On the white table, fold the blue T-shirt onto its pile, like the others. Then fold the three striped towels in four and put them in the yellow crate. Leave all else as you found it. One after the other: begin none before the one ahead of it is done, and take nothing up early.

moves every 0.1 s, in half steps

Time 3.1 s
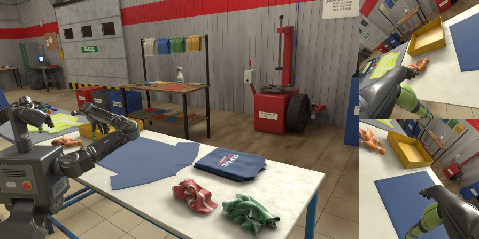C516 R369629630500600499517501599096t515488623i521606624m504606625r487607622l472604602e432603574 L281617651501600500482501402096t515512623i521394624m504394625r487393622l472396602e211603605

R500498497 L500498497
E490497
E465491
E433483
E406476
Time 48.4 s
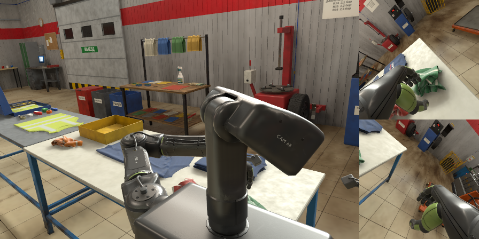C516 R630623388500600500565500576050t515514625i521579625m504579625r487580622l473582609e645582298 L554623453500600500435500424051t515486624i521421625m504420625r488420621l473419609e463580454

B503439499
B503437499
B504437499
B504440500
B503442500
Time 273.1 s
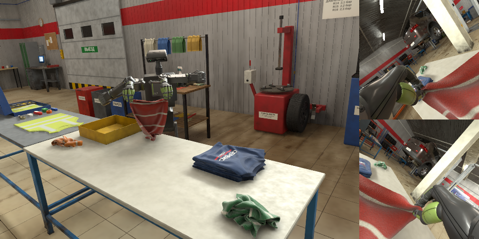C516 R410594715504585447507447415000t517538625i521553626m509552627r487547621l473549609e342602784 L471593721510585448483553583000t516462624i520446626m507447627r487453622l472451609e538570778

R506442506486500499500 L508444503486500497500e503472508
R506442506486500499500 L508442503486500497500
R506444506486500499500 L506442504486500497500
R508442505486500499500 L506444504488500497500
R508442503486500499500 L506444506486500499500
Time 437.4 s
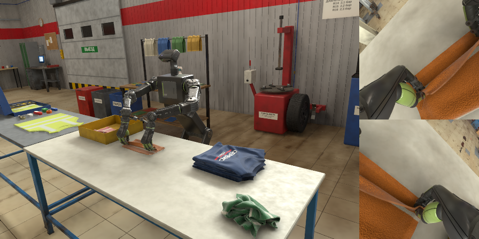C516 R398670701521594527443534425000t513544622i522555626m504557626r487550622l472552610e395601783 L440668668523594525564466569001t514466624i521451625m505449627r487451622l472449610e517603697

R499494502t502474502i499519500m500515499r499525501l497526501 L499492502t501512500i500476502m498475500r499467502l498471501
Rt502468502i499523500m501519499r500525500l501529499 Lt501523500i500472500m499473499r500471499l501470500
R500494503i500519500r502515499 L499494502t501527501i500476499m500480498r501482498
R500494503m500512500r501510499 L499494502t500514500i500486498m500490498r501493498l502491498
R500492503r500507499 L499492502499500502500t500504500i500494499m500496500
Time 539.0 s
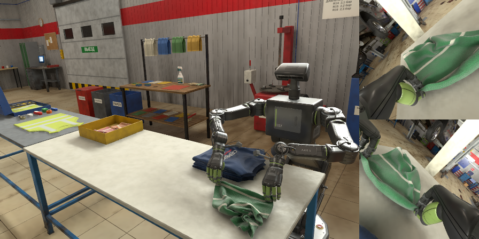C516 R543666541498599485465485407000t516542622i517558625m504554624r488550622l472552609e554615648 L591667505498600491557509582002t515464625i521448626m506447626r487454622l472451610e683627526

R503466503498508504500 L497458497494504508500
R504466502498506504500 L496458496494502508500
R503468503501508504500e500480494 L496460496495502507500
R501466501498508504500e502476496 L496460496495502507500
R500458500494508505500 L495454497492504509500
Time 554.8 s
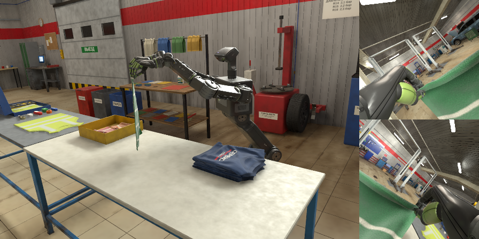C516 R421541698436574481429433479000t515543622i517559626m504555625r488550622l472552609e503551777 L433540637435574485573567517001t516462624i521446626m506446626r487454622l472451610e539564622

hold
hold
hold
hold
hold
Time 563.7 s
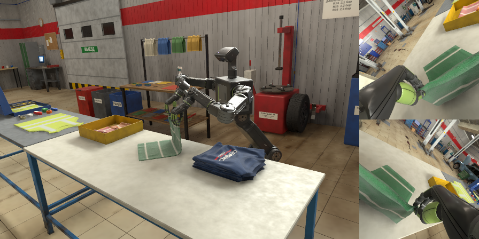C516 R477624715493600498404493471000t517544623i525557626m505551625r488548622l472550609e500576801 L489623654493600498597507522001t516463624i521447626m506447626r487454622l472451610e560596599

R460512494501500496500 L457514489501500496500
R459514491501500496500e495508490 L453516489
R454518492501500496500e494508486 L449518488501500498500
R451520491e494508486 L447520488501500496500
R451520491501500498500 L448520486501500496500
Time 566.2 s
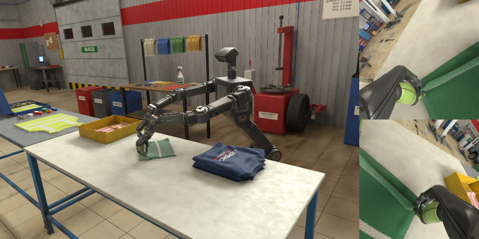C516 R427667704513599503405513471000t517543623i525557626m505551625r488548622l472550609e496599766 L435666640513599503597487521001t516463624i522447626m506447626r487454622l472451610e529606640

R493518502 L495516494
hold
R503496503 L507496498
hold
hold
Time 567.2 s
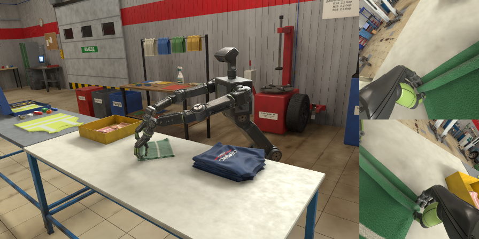C516 R426669704513599504405513471032t515525625i522570626m504573626r487574624l471575611e496601764 L434668639514599503597486522033t516475624i521427627m504426626r485426623l470425611e526605646

R504494501t500476500i499519498m500518499 Lt499522500i499484498m500486499r503491498l502486498
Rt500492500i499508499m500505500r500506499l501505499 L506494502t500508500i500494499m500495500r502494499l502494499
R504494501t500499500i500502500 L506494502t500501500l501497499
R504492499t500501500
Rm500499500 L508492502
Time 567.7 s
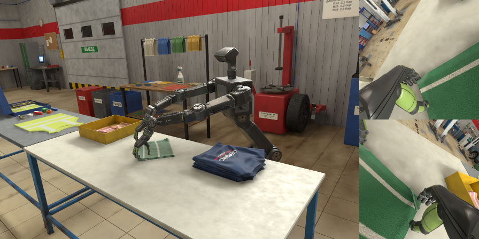C516 R426668704513599504405513471056t515511624i521582625m504582625r487582622l472584610e496601764 L434667639514599503597486522056t515488625i521418626m504418626r487418622l473416609e526604646

R504492501t500501500 L508492502499500502500
R504492501 L506494500i500501500
R502492501 L506494502
R502494501499500502500 L506492502
R504494501 L508492502499500502500
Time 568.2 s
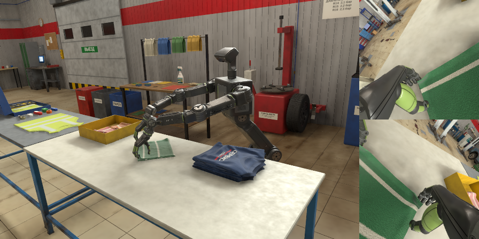C516 R426667704512599504405513471055t515512624i521582625m504582625r487582622l472584610e496600764 L434666639513599503597487522055t515488625i521418626m504418626r487418622l472415609e527604644

R506492502499500502500 L508490501
R510482503499502504500e495486509 L512484502501500504500
R513474504498500508500 L515474505499500508500
R515472505498500508500 L518472504498500508500
R517472505498500508500 L519472506499502508500e515496461
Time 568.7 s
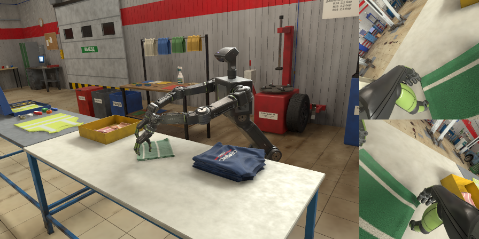C516 R428662704507600502404507471055t515512624i521582625m504582625r487582622l472584610e495596770 L436661640507600501597493522055t515488625i521418626m504418626r487418622l472415609e532606633

R515470505498500508500 L517472505499502508500
R515472505498500508500 L515472505499500508500
R516472503498500508500 L515472505498500506500
R513474504498500506500 L514474502498500506500
R510484503 L510482503
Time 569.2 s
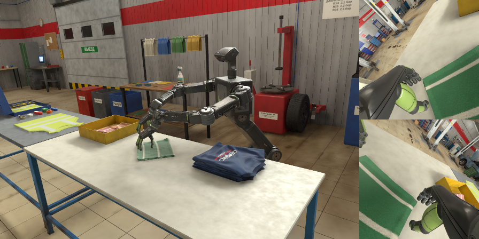C516 R431655705500600500404500471055t515512624i521582625m504582625r487582622l472584610e495593778 L439654641500600500598500522055t515488625i521418626m504418626r487418622l472415609e537605624

hold
hold
hold
R510486528499498502500r500498500l500498500 L515486532499498502500r500502500l500503500
R518474556499498504500t501507500i500496500m500498500 L528474563499498504500t500493499i500504499m500502499
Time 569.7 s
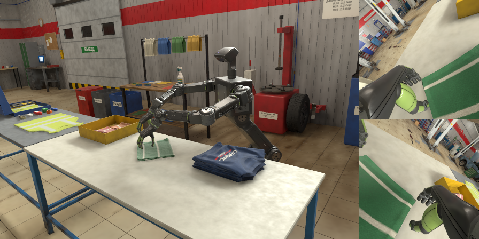C516 R432653709499600500404499471055t515512624i521582625m504582625r487581622l473583610e495592781 L441652645499600500597501522055t515488625i521419625m504418626r487419622l472417609e537605623

R520468569498498506500t500502500i500497500m500497500 L535468576498498506500t500497500i500502500m500503500r500502500
R521470567499496504500t500510499i500495500m500497500 L533470575499498504500t500491499i500505500m500503500
R519470567499496502500t500499500i501500500m500499500e517482566 L531472575499498502500t500502500i500500501m500501500
R519472565499496502500i500501500e521480565 L531472575499498504500i500499500e489492513
R520472563499496504500 L532472571499498504500e486488517
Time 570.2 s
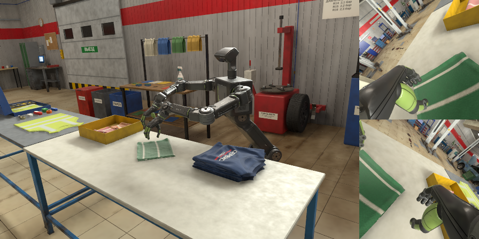C516 R436646727495600498406495468049t515516624i521579625m504579625r487580622l472582610e500587802 L449645666495600498597505525049t515485624i521421626m504420625r488420622l472418609e537604624

R520470563499496504500 L530470570499498504500
R520472563499496504500 L532474573499498502500
R520470563 L532472571499498504500
R518470562499496502500 L532472571501498504500
R518470562499496504500 L532472571501498504500
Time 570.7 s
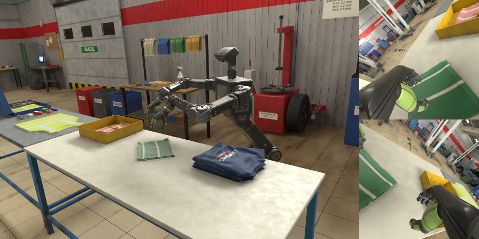C516 R441638745492600497407491464050t515515624i521579625m504579625r487580622l472582610e509585819 L457638686491600498596509527050t515486624i521421625m504420625r488420622l472418609e532603631

R520470563499496504500 L530470570499496504500e476484543
R521470561497496503500 L530470570
R521470561 L532472571499498502500
R520470563499498502500 L533472569499498504500
R519470560499496504500 L531472568499498504500
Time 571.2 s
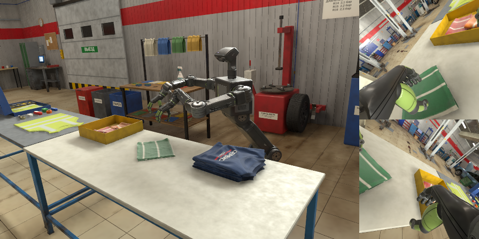C516 R445630763489599495408487462050t515515624i521579625m504579625r487580622l472582610e522584833 L465630706488599496595513529050t515486624i521421625m504420625r488420622l472418609e526599643

R518474556499496504500 L528474563499498504500
R512482535 L519482540
L508492513
L501498496
hold
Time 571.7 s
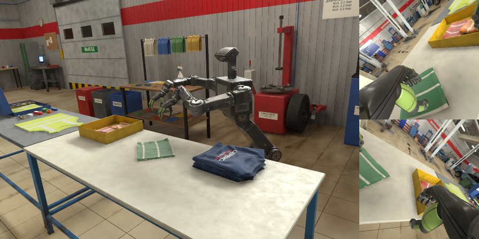C516 R447627769487599494409486460050t515515624i521579625m504579625r487580622l472582610e528584838 L468627713487599495594514530050t515486624i521421625m504420625r488420622l472418609e524598651

hold
hold
R506496502
L504498499
hold
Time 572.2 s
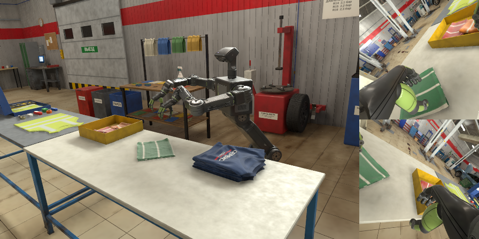C516 R447627769487599494409486461050t515515624i521579625m504579625r487580622l472582610e528584838 L468627713487599495594514530050t515486624i521421625m504420625r488420622l472418609e524598651

hold
hold
hold
B500499502
L503496499 B500495506
B500490513
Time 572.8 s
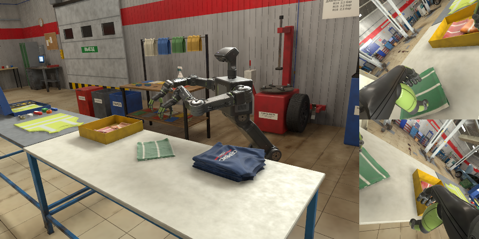C516 R446627768487599494410486459050t515515624i521579625m504579625r487580622l472582610e527584838 L468627712487599495594514531050t515486624i521421625m504420625r488420622l472418609e524598651

B500485521
B500480528
B500475535
R503498499 B501471542
B501467548
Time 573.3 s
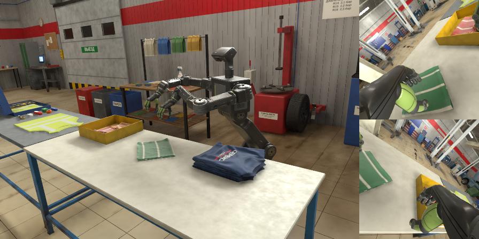C516 R438627761488599493416486448050t515515624i521579625m504579625r487580622l472582610e511584841 L466627708488599494589514543050t515486624i521421625m504420625r488420622l472418609e530598655

B501463553
B502459558
B502455563
B502453568
B502450572
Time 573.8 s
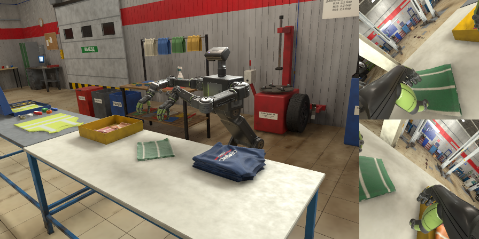C516 R425627745491599490430486430050t515515624i521579625m504579625r487580622l472582610e478584840 L465627700490599491577514563050t515486624i521421625m504420625r488420622l472418609e539598663

B503447576
B503445578
B504444580
B504442582
B503442582
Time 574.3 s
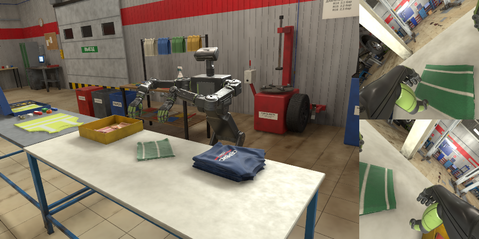C516 R414627720494599488455486412050t515515624i521579625m504579625r487580622l472582610e437584827 L466627690493599488554514583050t515486624i521421625m504420625r488420622l472418609e548598676

B503442583
B504442583
B504443581
B503444579
B503447577
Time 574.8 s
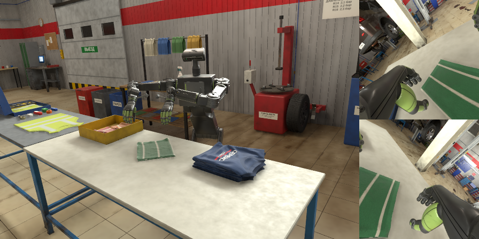C516 R412628693498599486484486402050t515515624i521579625m504579625r487580622l472582610e400584801 L470627680497599487526514596050t515486624i521421625m504420625r488420622l472418609e553598693

B503448575
B502450571
B502452568
B502456563
B502460558
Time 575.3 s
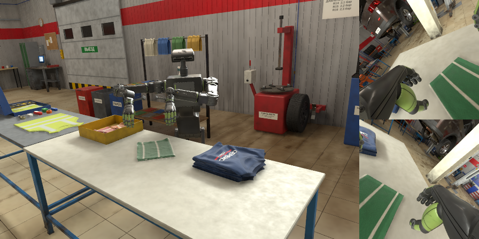C516 R416627670502599486510486401050t515515624i521579625m504579625r487580622l472582610e377584771 L476627673501599486500514599050t515486624i521421625m504420625r488420622l472418609e553598707

B501464552
B501467547
B501471541
B500476534
B500481526
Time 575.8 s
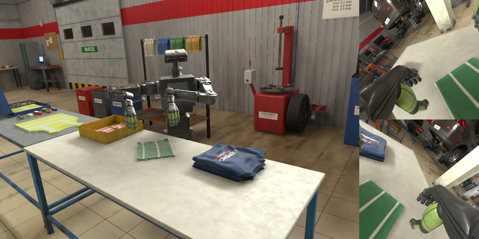C516 R422628657504599487526486404050t515515624i521579625m504579625r487580622l472582610e366584749 L481627670503599487484514598050t515486624i521421625m504420625r488420622l472418609e551598716

B500486520
B500491513
B500496506
hold
hold
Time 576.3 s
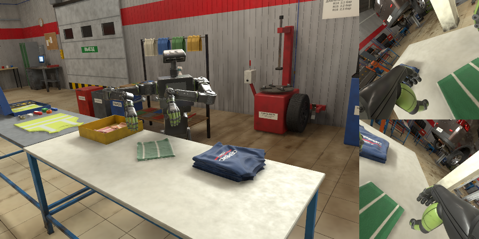C516 R424627655504599487529486405050t515515624i521579625m504579625r487580622l472582610e364584743 L482627669503599487481514597050t515486624i521421625m504420625r488420622l472418609e550598718

E498504
E493517
E488531
E487534
hold
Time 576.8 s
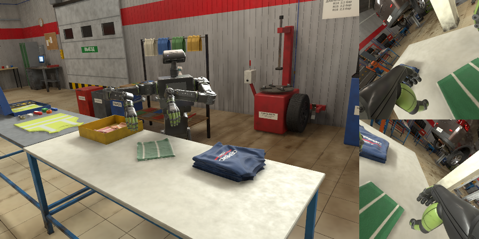C516 R423627655504599487529486405050t515515624i521579625m504579625r487580622l472582610e364584744 L482627669503599487481514597050t515486624i521421625m504420625r488420622l472418609e550598718

hold
hold
hold
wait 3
R508522489504500503500t500503500i500499500m500499500r500497500l500498500 L500520484504502501500t500497500i500501500r500502500l500502500
R515546478508500503500t500509499i500496500m500498500 L497544465508506501500t500490499i500505500m500502500
